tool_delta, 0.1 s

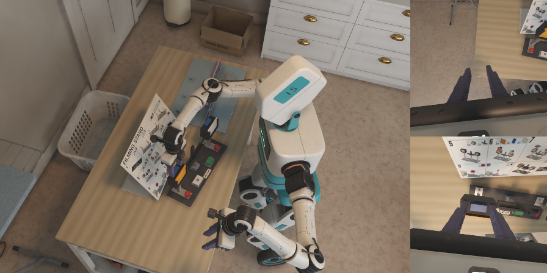R -106 1560 881, 0 100 0, 47 0 88, 55. L 29 1399 500, -43 90 4, 11 1 99, 39. Base. Camera 1780, 1 83 56, 100 -2 0

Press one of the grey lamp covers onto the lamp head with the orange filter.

R504515478499501504501 L500500500 B500500500
